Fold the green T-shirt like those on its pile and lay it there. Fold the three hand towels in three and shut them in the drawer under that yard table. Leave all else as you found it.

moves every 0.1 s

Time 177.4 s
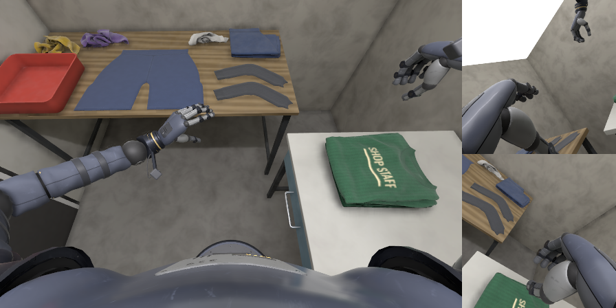C560 R601580342500600509499491600030t515525624i521569625m504570625r488570621l472572609e640547245 L478629350574550544457587475096t515513623i521394624m504394626r488393622l472396603e384593273 E500560

B455500500
B464500500
B475500500
B486500500
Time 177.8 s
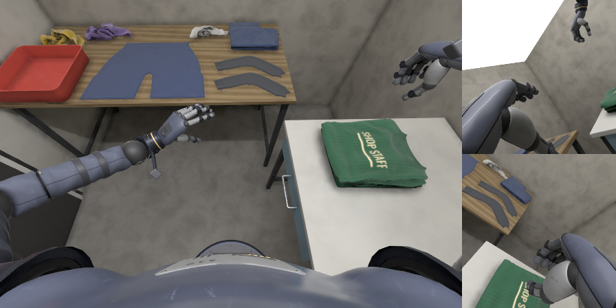C560 R601580342500600509499491600030t515525624i521569625m504570625r488570621l472572609e640547245 L478629350574550545457587475096t515513623i521394624m504394626r488393622l472396603e384593274 E500560

B495500497
B496500487
B491500472
R502500497 L502499499 B486500457
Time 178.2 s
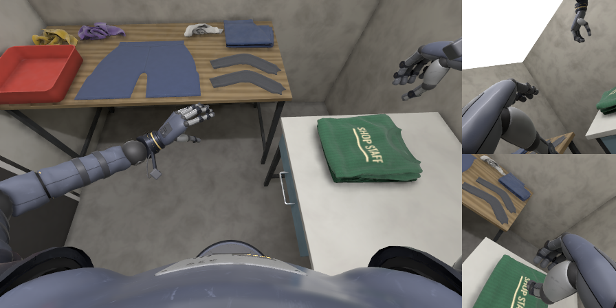C560 R601581342501600508499492600030t515525624i521569625m504570625r488570621l472572609e640547242 L478630349574550544457586474096t515513623i521394624m504394626r488393622l472396603e384593270 E500560

R503498493 L503497495 B482501446
B478501437
R501499499500501500500 B476501433
R499500500 L500501501500501500500 B476501431
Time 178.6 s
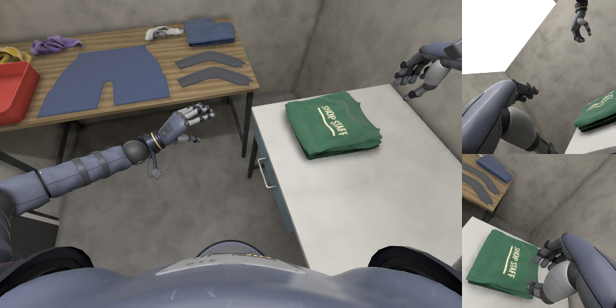C560 R601581342500600509500491600030t515525624i521569625m504570625r488570621l472572609e639547244 L478630350574550544457586474096t515513623i521394624m504394626r488393622l472396603e383593273 E500560

R498500500500500500500 B476501430
L500500500500500500500 B477501433
L500499499 B480501441
L499499500 B484501451
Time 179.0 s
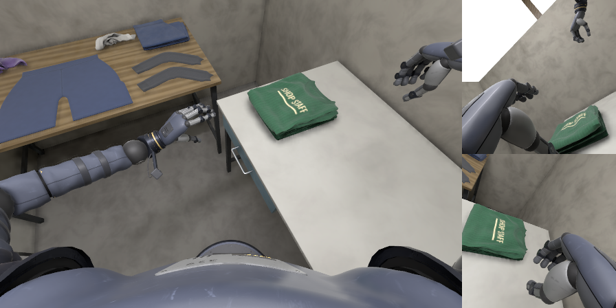C560 R601581342500600509500491600030t515525624i521569625m504570625r488570621l472572609e640547244 L479630350574550544456586475096t515513623i521394624m504394626r488393622l472396603e383593273 E500560

R498500502 B488501464
R497500504 L497501502 B492500479
B497500493
R498500503 L498501501
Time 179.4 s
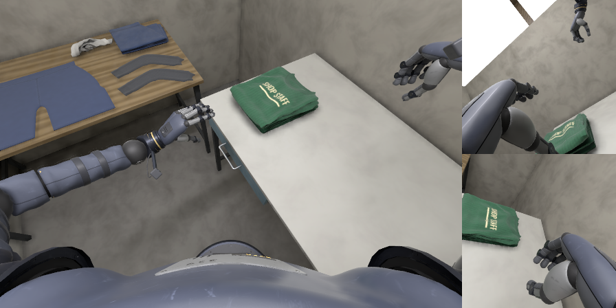C560 R601581342500600509500491600030t515525624i521569625m504570625r488570621l472572609e640547244 L478630350574550544456586475096t515513623i521394624m504394626r488393622l472396603e384593273 E500560

hold
hold
hold
hold
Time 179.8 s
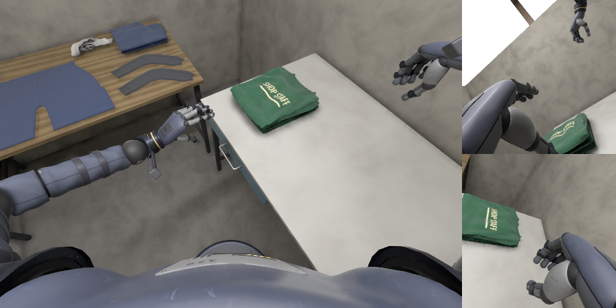C560 R601581342500600509500491600030t515525624i521569625m504570625r488570621l472572609e640547244 L478630350574550544457586475096t515513623i521394624m504394626r488393622l472396603e384593273 E500560

R500500499
hold
hold
hold
